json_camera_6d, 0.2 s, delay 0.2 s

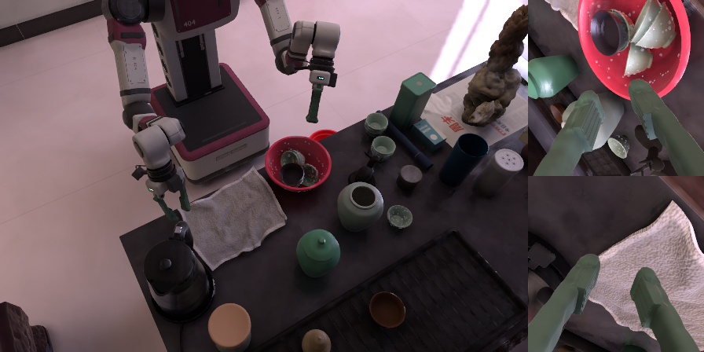R -223 91 1068, 20 79 58, 61 -56 56, 29. L 131 -162 1111, -14 95 28, 5 -27 96, 24. Camera 1021, 0 -54 -84
{"right": {"position": [-0.223, 0.091, 1.068], "rotation": [-0.766, -0.246, 0.594, 0.612, -0.560, 0.558], "gripper": 0.029}, "left": {"position": [0.131, -0.162, 1.111], "rotation": [-0.989, -0.150, 0.013, 0.054, -0.272, 0.961], "gripper": 0.024}}

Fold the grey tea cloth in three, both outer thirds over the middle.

{"right": {"position": [-0.206, 0.118, 1.066], "rotation": [-0.604, -0.482, 0.634, 0.786, -0.491, 0.376], "gripper": 0.029}, "left": {"position": [0.179, -0.183, 1.117], "rotation": [-0.980, -0.018, 0.197, 0.196, -0.215, 0.957], "gripper": 0.024}}
